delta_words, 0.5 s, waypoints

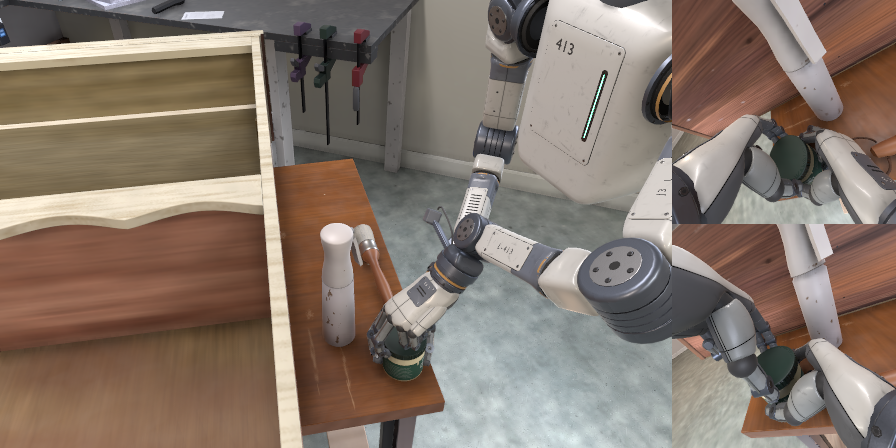R 101 743 550, -9 49 -87, -100 -1 9, 63, tips 16 8 124, 22 90 128, 6 83 126, -10 43 56, -22 42 51. L 104 697 550, 2 100 0, 92 -2 39, 63, tips 15 -8 124, 24 -87 125, 6 -86 125, -10 -40 59, -21 -39 54. Camera 772, -1 63 77, 100 2 0

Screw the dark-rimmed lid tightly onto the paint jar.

R right 1 ccw 1 close 15t502546488i500491500m500476494r500500500l501500501 L left 1 cw 37 close 15t503454488i498524497m500524494r500499497l500499498
